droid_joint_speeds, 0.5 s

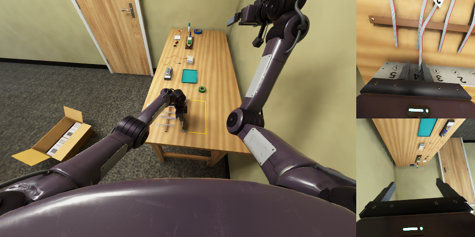R joints 56 0 18 85 -33 -81 15, 746 -288 527, 86 7 -50, -5 100 4, 110. L joints 52 -13 -24 22 -44 -66 -30, 590 -31 34, -1 -9 -100, 99 -13 0, 27. Torso joints 831. Camera 129 -3 729, 55 -1 -84, -1 -100 0

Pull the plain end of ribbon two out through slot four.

[0.00, 0.00, 0.00, 0.00, 0.00, 0.00, 0.00, 0.00, -0.04, 0.05, 0.07, 0.21, -0.24, -0.15, 0.19, 0.73, 0.000]
